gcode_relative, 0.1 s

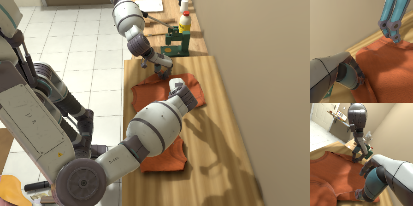R 578 -72 83, 7 21 -98, 10 97 22, 50, tips 21 23 153, 30 93 155, 6 93 155. L 540 125 23, 0 2 -100, -99 -17 0, 0, tips 20 -55 151, 28 -65 154, 6 -61 154. Base. Camera 438 -731 922, 4 60 -80, 100 -7 0

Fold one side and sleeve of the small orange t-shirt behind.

T1 G91 G1 X16.3 Y9.6 Z-0.2 A0.1 B-0.3 C-0.6 S50.2
T2 G91 G1 X0.0 Y0.0 Z0.0 A0.0 B0.0 C0.0 S0.6
